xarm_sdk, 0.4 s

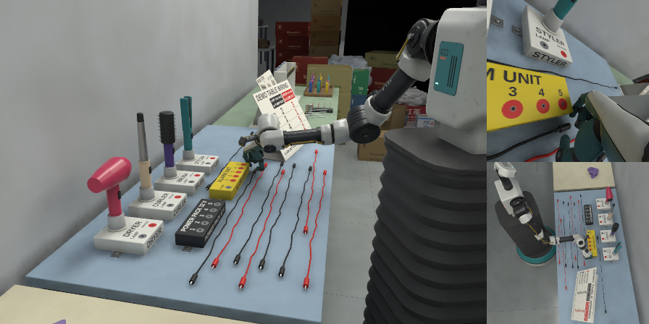R 404 -597 814, -16 -8 -98, 45 -89 0, 20, tips 16 22 106, 17 72 108, 6 43 74, -10 40 66, -21 39 59. Base. Camera 628 855 1379, -12 -93 -34, -99 12 0
arm.set_servo_cartesian([404.4, -597.1, 814.4, -179.8, 10.1, 27.1])
arm.set_gripper_position(179)
arm.move_thumb(16.4, 22.5, 106.4)
arm.move_index(16.6, 72.0, 107.8)
arm.move_middle(6.2, 43.3, 74.4)
arm.move_ring(-10.0, 40.1, 66.1)
arm.move_little(-20.9, 39.3, 59.5)
base.move(0.0, 0.0, 0.0)

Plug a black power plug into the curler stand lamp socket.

arm.set_servo_cartesian([404.1, -597.5, 810.6, -179.8, 10.1, 27.1])
arm.set_gripper_position(180)
arm.move_thumb(16.3, 22.2, 106.5)
arm.move_index(16.4, 72.0, 107.8)
arm.move_middle(6.2, 43.4, 73.8)
arm.move_ring(-10.1, 40.2, 65.3)
arm.move_little(-21.3, 39.3, 58.8)
base.move(-0.1, -0.1, 0.0)
